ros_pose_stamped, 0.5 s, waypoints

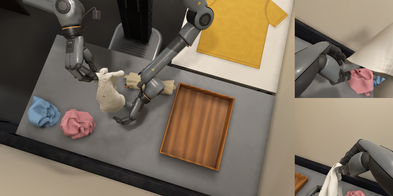R 564 108 462, 30 50 -81, 94 0 34, 0, tips 16 36 125, 24 50 125, 6 52 124, -13 48 121. L 633 168 148, 33 -88 -34, -94 -35 0, 29, tips 18 -26 123, 26 -71 124, 6 -72 124, -15 -76 121. Base. Camera 721 349 1165, -19 -6 -98, -30 95 0
right_pose: {position: {x: 0.5643, y: 0.1083, z: 0.4620}, orientation: {x: -0.641, y: -0.704, z: -0.300, w: 0.062}}
right_gripper: {position: 0.0000}
right_thumb: {thumb_x: 0.0156, thumb_y: 0.0361, thumb_z: 0.1248}
right_index: {index_x: 0.0238, index_y: 0.0504, index_z: 0.1248}
right_middle: {middle_x: 0.0056, middle_y: 0.0523, middle_z: 0.1243}
right_ring: {ring_x: -0.0126, ring_y: 0.0476, ring_z: 0.1211}
left_pose: {position: {x: 0.6331, y: 0.1684, z: 0.1478}, orientation: {x: 0.671, y: -0.469, z: 0.472, w: 0.327}}
left_gripper: {position: 0.0288}
left_thumb: {thumb_x: 0.0177, thumb_y: -0.0264, thumb_z: 0.1228}
left_index: {index_x: 0.0257, index_y: -0.0710, index_z: 0.1243}
left_middle: {middle_x: 0.0056, middle_y: -0.0724, middle_z: 0.1243}
left_ring: {ring_x: -0.0151, ring_y: -0.0757, ring_z: 0.1214}
base: {forward: 0.0000, left: 0.0000, turn_left: 0.000}

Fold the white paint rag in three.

right_pose: {position: {x: 0.5643, y: 0.1082, z: 0.4621}, orientation: {x: -0.641, y: -0.704, z: -0.301, w: 0.062}}
right_thumb: {thumb_x: 0.0186, thumb_y: 0.0542, thumb_z: 0.1187}
right_index: {index_x: 0.0228, index_y: 0.0404, index_z: 0.1208}
right_middle: {middle_x: 0.0056, middle_y: 0.0494, middle_z: 0.1223}
right_ring: {ring_x: -0.0131, ring_y: 0.0483, ring_z: 0.1211}
left_pose: {position: {x: 0.6364, y: 0.1586, z: 0.1442}, orientation: {x: 0.672, y: -0.469, z: 0.472, w: 0.326}}
left_gripper: {position: 0.0398}
left_thumb: {thumb_x: 0.0171, thumb_y: -0.0181, thumb_z: 0.1236}
left_index: {index_x: 0.0259, index_y: -0.0749, index_z: 0.1243}
left_middle: {middle_x: 0.0056, middle_y: -0.0744, middle_z: 0.1248}
left_ring: {ring_x: -0.0155, ring_y: -0.0754, ring_z: 0.1214}
base: {forward: 0.0002, left: 0.0000, turn_left: 0.000}
